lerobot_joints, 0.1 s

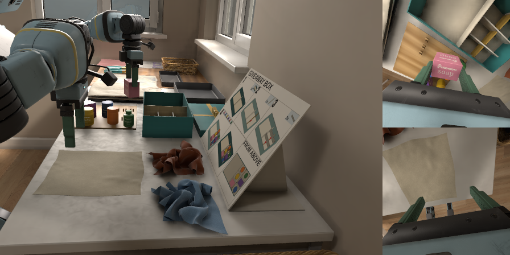R joints 139 43 -82 125 108 -98 84, 402 -158 150, 0 0 -100, 0 -100 0, 110. L joints 145 60 -95 100 103 -100 61, 514 346 156, -1 -1 -100, 34 -94 0, 61. Torso joints 265. Base. Camera 552 -887 444, 15 92 -35, 99 -14 7
{"right_j1.pos": 138.7, "right_j2.pos": 42.9, "right_j3.pos": -81.6, "right_j4.pos": 125.3, "right_j5.pos": 107.8, "right_j6.pos": -98.3, "right_j7.pos": 84.5, "right_grip.pos": 100, "left_j1.pos": 145.4, "left_j2.pos": 59.8, "left_j3.pos": -94.8, "left_j4.pos": 100.4, "left_j5.pos": 102.7, "left_j6.pos": -100.2, "left_j7.pos": 61.4, "left_grip.pos": 55, "t1.pos": 264.9, "forward.pos": 0.0, "left.pos": 0.0, "turn_left.pos": 0.0}

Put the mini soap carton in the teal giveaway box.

{"right_j1.pos": 138.7, "right_j2.pos": 42.9, "right_j3.pos": -81.6, "right_j4.pos": 125.3, "right_j5.pos": 107.8, "right_j6.pos": -98.3, "right_j7.pos": 84.5, "right_grip.pos": 100, "left_j1.pos": 143.9, "left_j2.pos": 55.0, "left_j3.pos": -94.0, "left_j4.pos": 96.3, "left_j5.pos": 102.0, "left_j6.pos": -99.8, "left_j7.pos": 53.1, "left_grip.pos": 53, "t1.pos": 264.9, "forward.pos": 0.0, "left.pos": 0.1, "turn_left.pos": 0.0}
